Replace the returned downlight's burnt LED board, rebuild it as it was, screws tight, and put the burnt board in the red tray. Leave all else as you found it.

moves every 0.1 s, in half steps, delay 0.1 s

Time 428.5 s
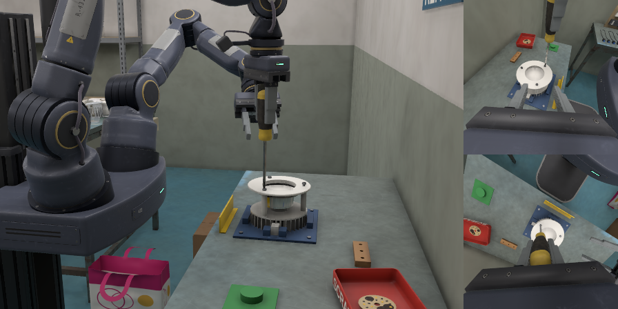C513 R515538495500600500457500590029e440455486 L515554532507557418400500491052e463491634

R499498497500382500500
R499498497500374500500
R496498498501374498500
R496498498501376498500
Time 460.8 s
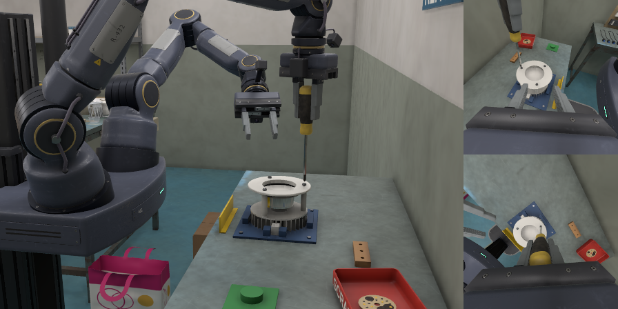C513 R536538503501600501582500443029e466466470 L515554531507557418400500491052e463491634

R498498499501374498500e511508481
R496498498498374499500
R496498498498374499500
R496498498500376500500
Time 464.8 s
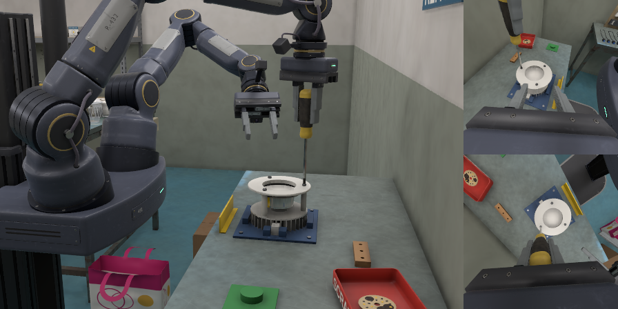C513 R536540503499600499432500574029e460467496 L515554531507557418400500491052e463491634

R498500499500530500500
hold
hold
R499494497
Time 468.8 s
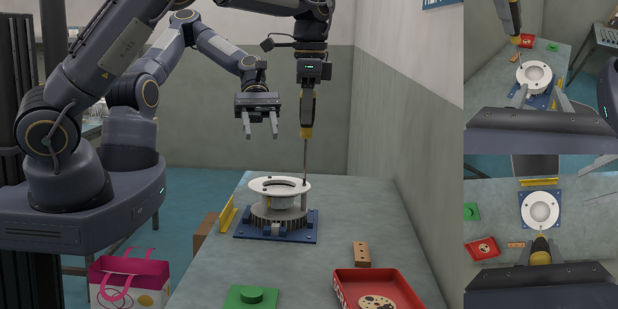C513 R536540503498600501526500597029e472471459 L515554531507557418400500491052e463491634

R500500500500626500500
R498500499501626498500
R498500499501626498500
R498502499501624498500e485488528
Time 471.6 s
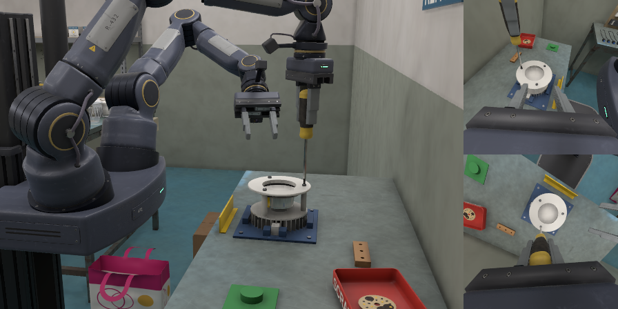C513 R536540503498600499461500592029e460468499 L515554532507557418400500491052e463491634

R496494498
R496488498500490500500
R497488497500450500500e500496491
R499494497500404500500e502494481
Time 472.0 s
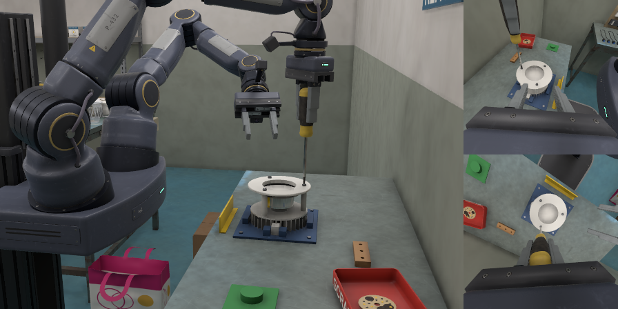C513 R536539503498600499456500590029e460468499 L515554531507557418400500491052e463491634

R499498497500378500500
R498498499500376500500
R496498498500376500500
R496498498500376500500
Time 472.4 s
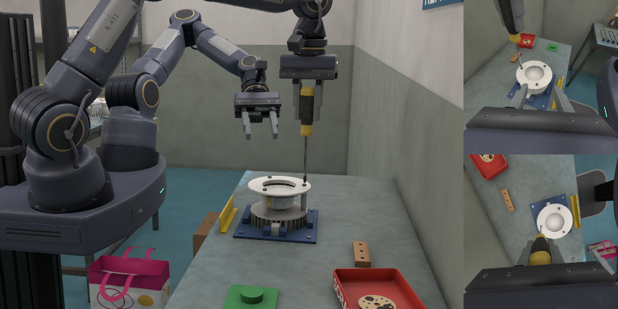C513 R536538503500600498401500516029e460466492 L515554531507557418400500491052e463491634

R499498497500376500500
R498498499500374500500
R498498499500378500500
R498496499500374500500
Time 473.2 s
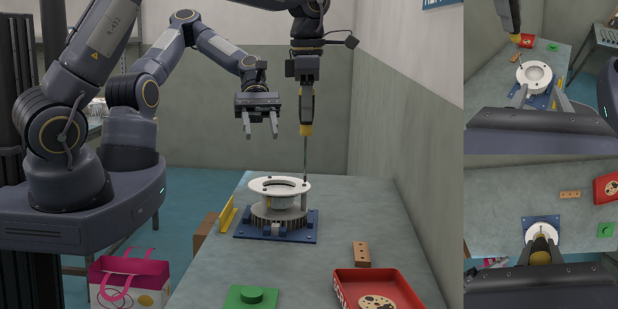C513 R537538503502600500496500400029e462464478 L515554531507557418400500491052e463491634

R498498499500376500500
R498498499500376500500
R496498498498376499500
R496498498498376499500
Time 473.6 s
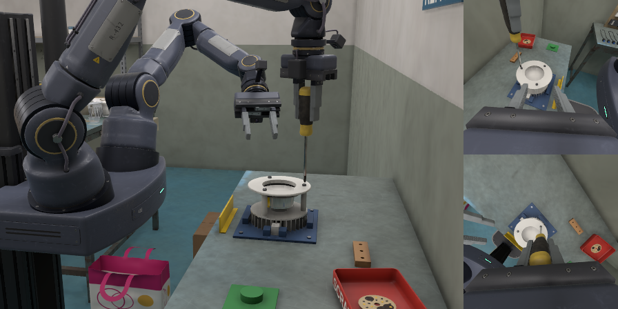C513 R537538503501600502575500434029e464465472 L515554532507557418400500491052e463491634

R496498500500374500500
R496498498500374500500
R496498498500376500500
R498498499500374500500
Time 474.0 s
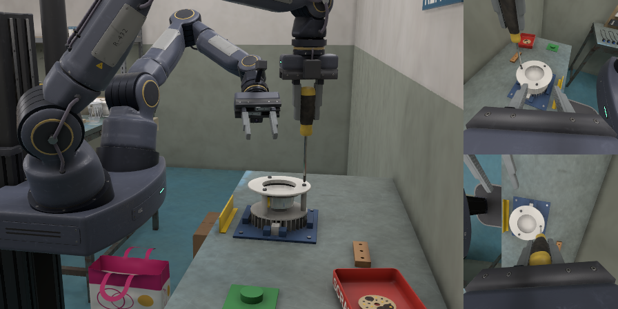C513 R536538503500600502596500528029e468467465 L515554531507557418400500491052e463491634

R498500499500376500500
R497498497500374500500
R496498498500374500500
R496498498500374500500
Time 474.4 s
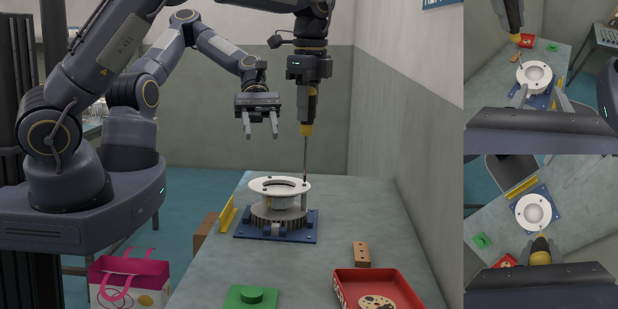C513 R536538503498600501548500588029e470469462 L515554531507557418400500491052e463491634

R498500499501374498500
R497500497501382498500
R496506498500426500500
R496512498500476500500
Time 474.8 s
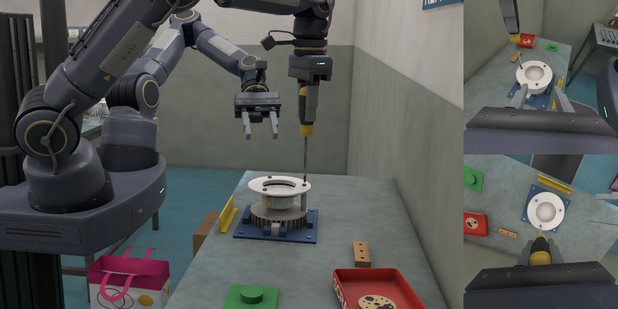C513 R536539503499600500467500594029e473472458 L515554531507557418400500491052e463491634

R498508499500544500500
R498502499500596500500
R498502499500620500500
R498502499501626498500e485484524
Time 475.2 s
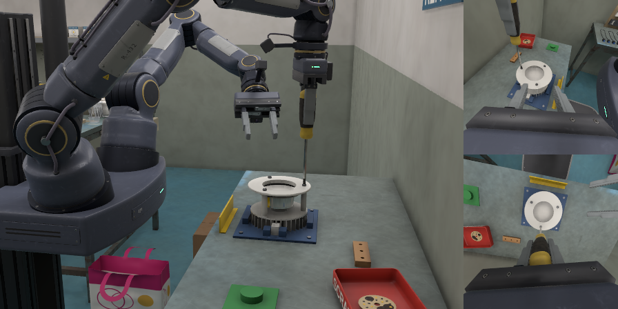C513 R536540503498600500504500600029e473472459 L515554531507557418400500491052e463491634

R498502499501626498500
R498502499501624498500
R498502499502626501500
R500502500502624501500
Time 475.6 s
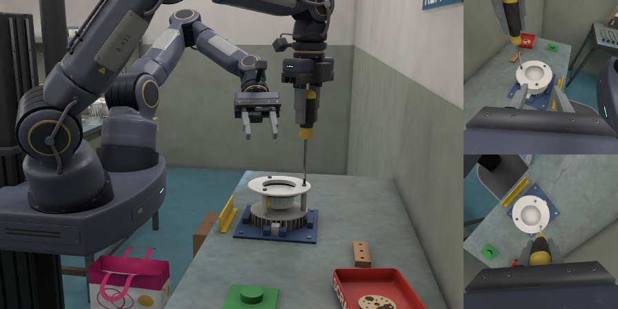C513 R536540503499600501581500559029e470469463 L515554531507557418400500491052e463491634

R498502499500624500500
R497502501501624498500
R498502499501628498500
R498502499501628498500
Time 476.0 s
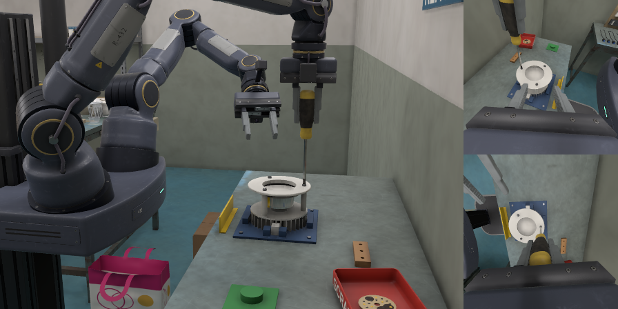C513 R536540503501600502597500475029e467466468 L515554531507557418400500491052e463491634

R500502500503626499500
R498500499501618498500
R498500499501576498500
R498500499501532498500
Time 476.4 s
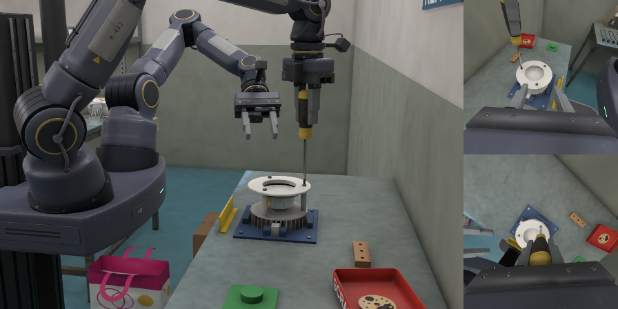C513 R536540503502600500545499411029e464465473 L515554531507557418400500491052e463491634

hold
hold
R499502497503544499500e496498518
R499502497503588499500
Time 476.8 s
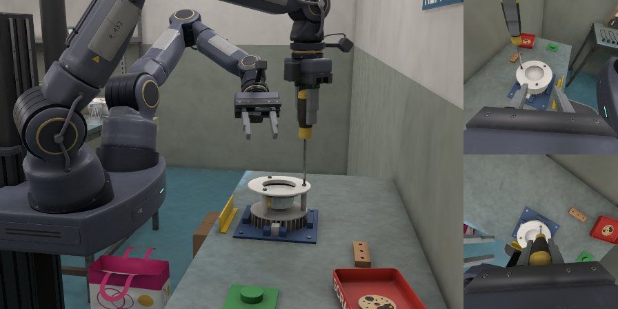C513 R536540503502600500538500408029e464465474 L515554531507557418400500491052e463491634

R499502497501612498500
R498502499500610500500
R499502497500612500500
R499502497501616498500
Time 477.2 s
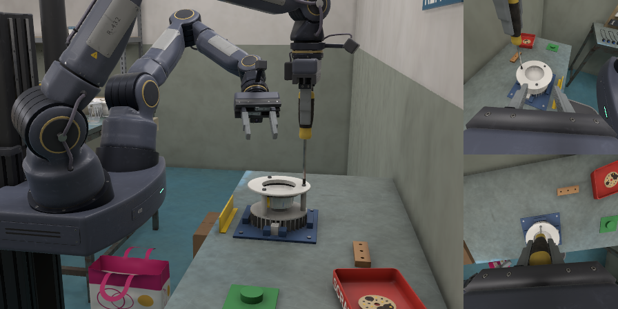C513 R536540503501600499465500406029e462464480 L515554532507557418400500491052e463491634

R497502497501614498500
R497502497499608497500
R499502497499574497500
hold
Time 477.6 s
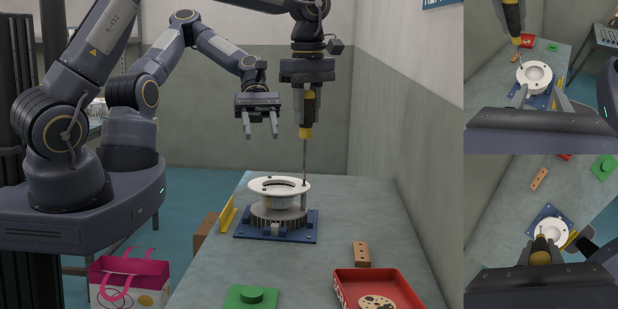C513 R536540503501600498412500453029e461465486 L515554531507557418400500491052e463491634

R499502497500512500500
hold
hold
R497502497501544498500
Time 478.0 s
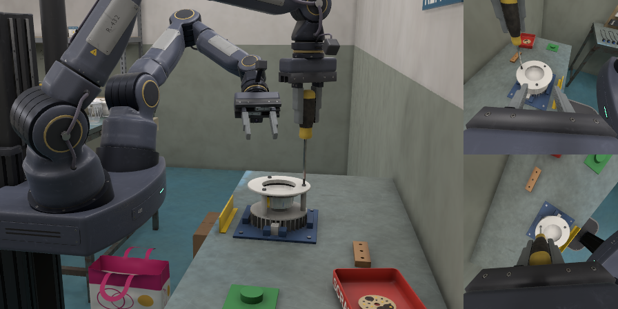C513 R536540503500600498409499458029e461465487 L515554531507557418400500491052e463491634

R497502497501578498500
R499502497500564500500
hold
hold
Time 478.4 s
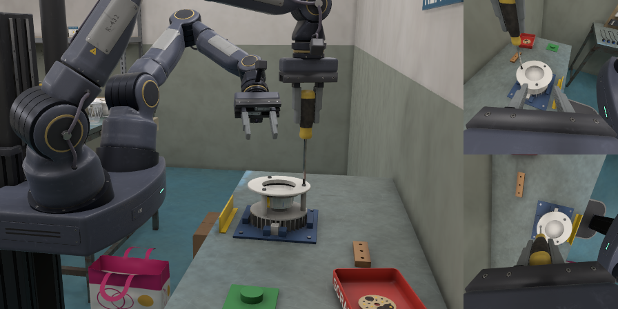C513 R536540503500600498400499490029e461465490 L515554532507557418400500491052e463491634

R497502497
L498498499500500500496
R497494497499500497500
R497484497499492497500
R499468497500492500500
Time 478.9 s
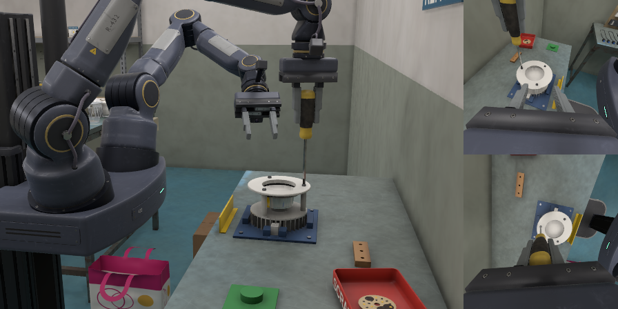C513 R536539502500600498401500489029e460465489 L515554532507557418400500491048e463491634

R498458499499498502500
R500462500498514508500
R501470498500532513500
R503486493503552521500
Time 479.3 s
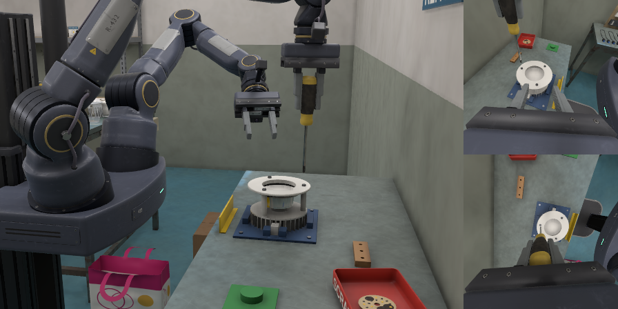C513 R537532503497600498400496494029e461466489 L515554532507557418400500491048e463491634

R503496488504570528500
R501506478509580533500
R495508469514584533500 L498498495
R484508459520586529500 L500492476500496500500
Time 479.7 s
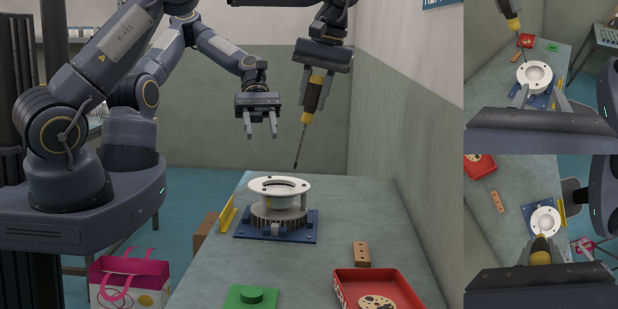C513 R538532500477597509413476542029e471473488 L515554532507557418400500491048e463491634

R473508454523584526500 L507484452500494500500
R461512451526582521500e471462449 L513474429501492498500
R453514454527580517500e454454452 L519468412501490498500
R452512465524564511500 L519466405500488500500
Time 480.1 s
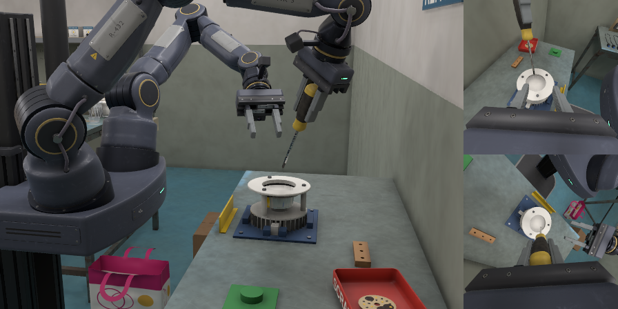C513 R532535491476588541457453577029e471470477 L518550521511557419401500487048e468488629

R462508473516546508500 L520466404500488500500
R477504487509524504500 L519470405500490500500
L519474407501492498500
L515482425
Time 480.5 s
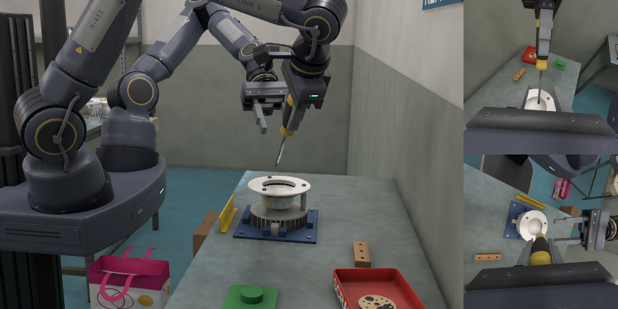C513 R526536486486582556482442580029e462463471 L522544501517558420402500479048e478478613

L512488441
L506500463
L503504475498498499460
L500504487500500500460
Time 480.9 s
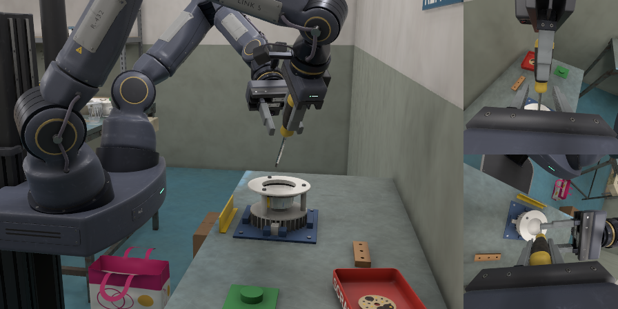C513 R526536486485582556482442580029e462463471 L525543490518558420403500478048e484475601

L500502496500500500460
L498500499
L497498501500500500460
L496498500500500500472
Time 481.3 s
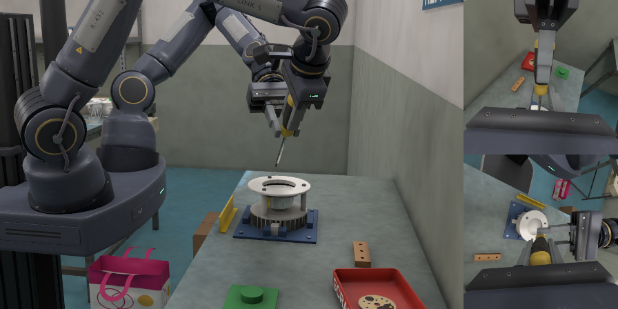C513 R526536486485582556482442580029e462463471 L525543489519557420403500477027e485475599

hold
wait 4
R498498499500500500527
hold
hold
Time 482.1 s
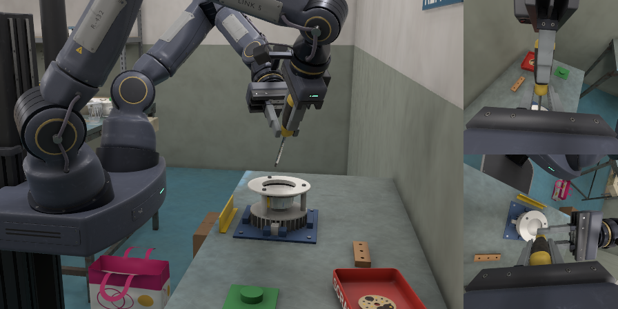C513 R526536486485582556482442580031e462463471 L525543489519558420403500477026e485475599

L500498500
hold
hold
R499488493
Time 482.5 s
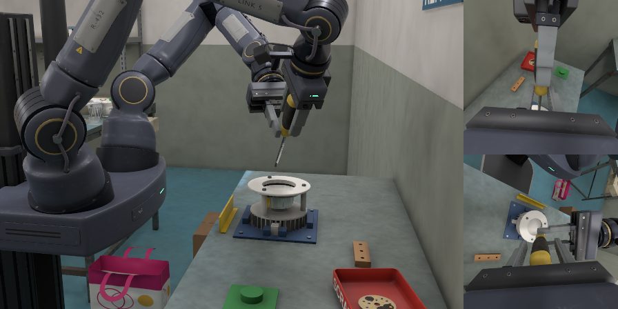C513 R526536486485582556482442580056e462463471 L525543489518558420403500478026e485475599

R503470479
R509446462
R510428450
R509428451 L508504510506492501500
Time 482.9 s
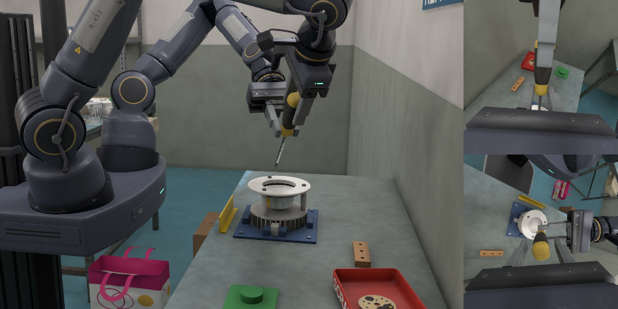C513 R527529481485582556482442580056e462463469 L525543489518558420403500477026e485475599

R507442461 L530512531517480506500
R504464478 L553520557530464512500
R501482489 L571526579541450517500e452438427
L580526594545442523500
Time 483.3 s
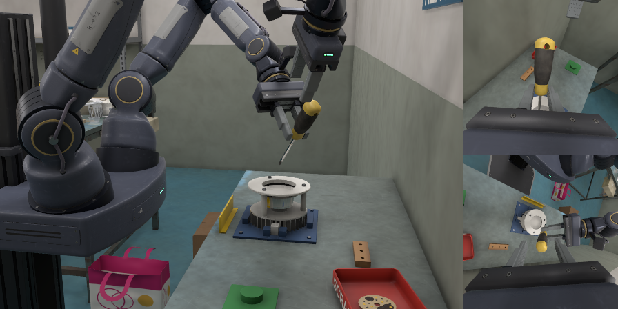C513 R529518474485582555482443580056e463464465 L533547497528570434408499460026e480468593

L584528600545438527500
L583530602542436533500
L577534600538438537500
L570544592533442539500
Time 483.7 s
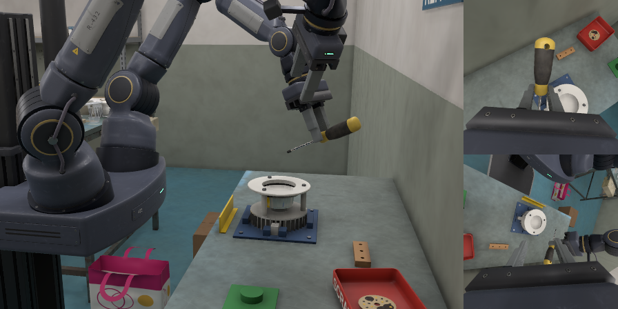C513 R529518474485582556482442580056e463464464 L550553517531591472434499425026e477462578

L563560584526446539500
L550580569520456533500
L536598552512466526500
L521606532508478517500
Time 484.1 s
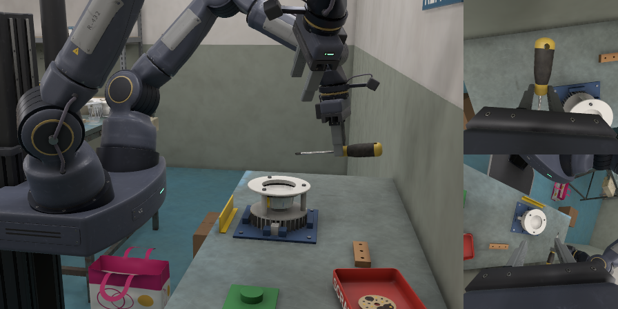C513 R529518474485582556482442580056e463464464 L562567533511599496464500407026e491472568

L509612515503490508500
L502598505
L499580502
L498556499
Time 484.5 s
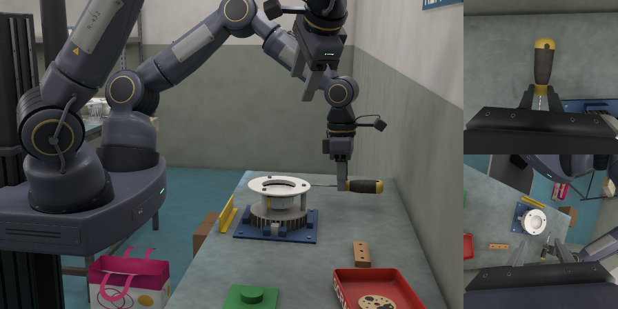C513 R529518474485582556482442580056e463463464 L565589536505600498470500404026e502484564

L498540499
L497522501500500500518
L497508501
hold
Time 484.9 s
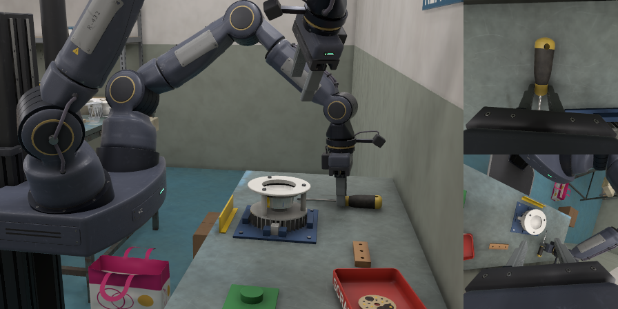C513 R529518474485582556482442580056e463463464 L565596535506600498470500404032e505489563

hold
hold
hold
L497486501
L496464500
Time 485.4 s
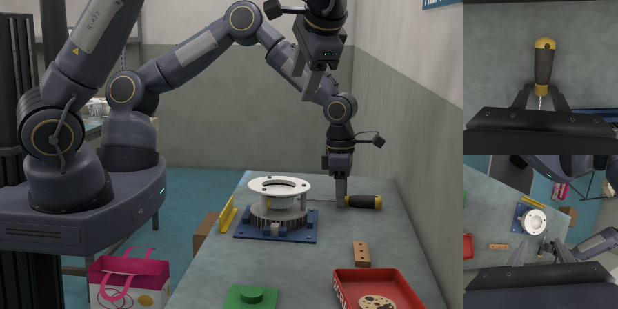C513 R529518474485582556482442580056e463463464 L564596536505600498470500404044e505489563

L496438500
L493414501
L493404501
L493400501
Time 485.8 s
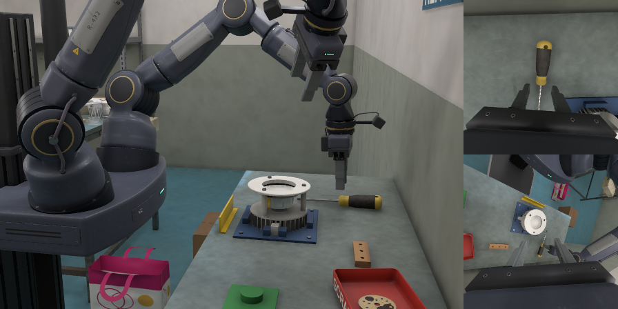C513 R529518474485582556482442580056e463463464 L564583536506600498470500404044e501483565

L495412502
L495432502
L496460500
hold
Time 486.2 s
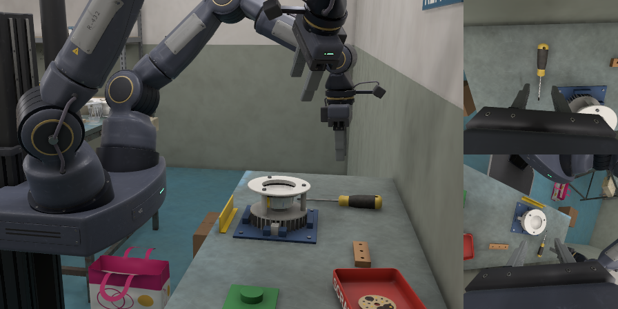C513 R529518474485582556482442580056e463464464 L563566536506600498470500405044e495475567

L498496499
hold
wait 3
R497500503 L497500503
hold
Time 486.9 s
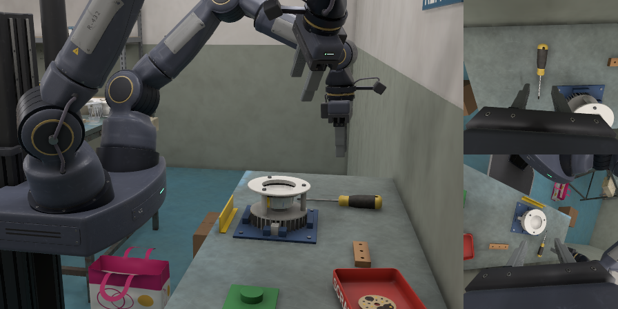C513 R529518474485582556482442580056e463463464 L563565536505600498470500405044e494475567

hold
hold
hold
hold
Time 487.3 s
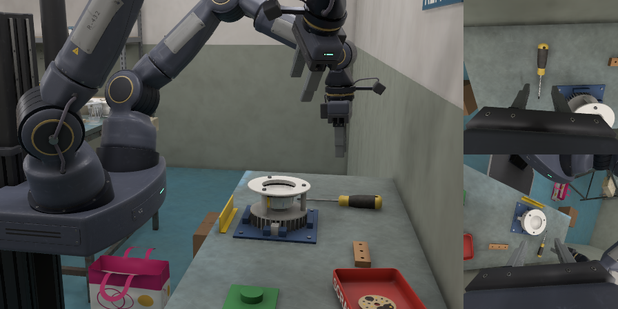C513 R529519474485582556482442580056e463463464 L563566536505600498470500405044e494475567

hold
hold
hold
hold
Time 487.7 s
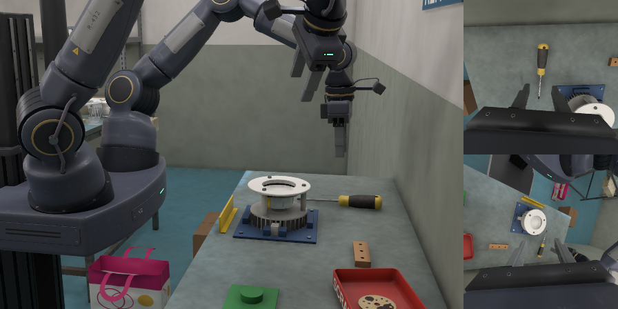C513 R529519474485582556482442580056e463463464 L563566536505600498470500405044e494475567

done
